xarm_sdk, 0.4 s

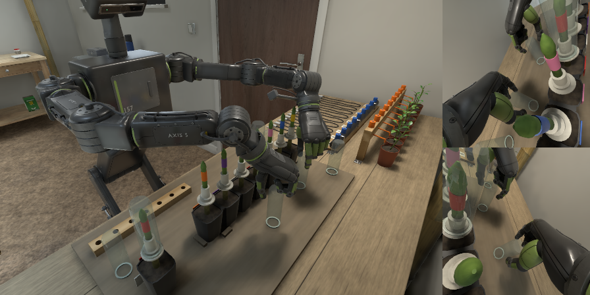R 666 6 116, 0 0 -100, 71 71 0, 30, tips 15 15 125, 15 78 125, 6 43 74, -10 41 66, -21 39 59. L 649 189 116, 0 0 -100, -70 71 0, 30, tips 15 -16 125, 15 -78 126, 6 -44 74, -10 -40 66, -21 -39 60. Base. Camera 880 -413 520, -59 63 -51, 74 67 -3
right.set_servo_cartesian([666.4, 5.6, 115.6, 179.9, 0.1, 135.1])
right.set_gripper_position(268)
right.move_thumb(15.1, 15.3, 124.6)
right.move_index(15.3, 77.8, 125.4)
right.move_middle(6.3, 43.3, 74.3)
right.move_ring(-10.0, 40.5, 66.3)
right.move_little(-21.5, 38.9, 59.3)
left.set_servo_cartesian([648.7, 188.5, 116.2, -179.8, 0.1, -135.6])
left.set_gripper_position(266)
left.move_thumb(15.2, -15.7, 124.6)
left.move_index(15.4, -77.6, 125.7)
left.move_middle(6.1, -43.8, 74.0)
left.move_ring(-9.6, -40.3, 66.2)
left.move_little(-21.3, -39.1, 59.5)
base.move(0.0, 0.0, 0.0)

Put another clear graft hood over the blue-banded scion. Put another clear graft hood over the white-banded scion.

right.set_servo_cartesian([666.2, 5.9, 114.5, 179.8, 0.1, 135.1])
right.set_gripper_position(203)
right.move_thumb(15.1, 20.3, 124.6)
right.move_index(15.3, 72.8, 125.4)
right.move_middle(6.3, 43.3, 74.4)
right.move_ring(-10.0, 40.6, 66.5)
right.move_little(-21.4, 39.3, 59.1)
left.set_servo_cartesian([649.5, 188.4, 115.9, -179.8, 0.1, -135.6])
left.set_gripper_position(202)
left.move_thumb(15.2, -20.7, 124.6)
left.move_index(15.4, -72.7, 125.7)
left.move_middle(5.8, -43.5, 73.3)
left.move_ring(-9.7, -40.5, 66.3)
left.move_little(-21.1, -39.0, 59.5)
